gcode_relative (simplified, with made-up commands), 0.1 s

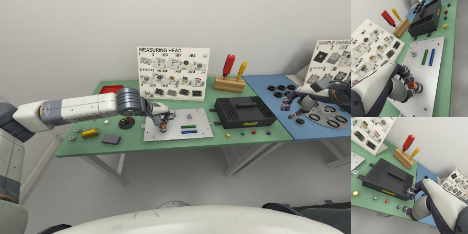R 395 -455 191, 0 0 -100, 98 -21 0, 26, tips 15 26 124, 23 67 125, 6 67 125, -10 40 66, -21 39 60. L 473 29 72, 0 0 -100, -70 71 0, 17, tips 15 -29 125, 24 -61 125, 6 -61 125, -10 -43 56, -22 -41 51. Base. Head -5 49. Camera 128 -6 510, 65 -5 -76, -8 -100 0

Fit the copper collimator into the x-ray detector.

T1 G91 G1 X0.0 Y0.0 Z0.0 A0.0 B0.0 C0.0 S25.6
T2 G91 G1 X0.0 Y0.0 Z-1.8 A0.0 B0.0 C0.0 S2.0
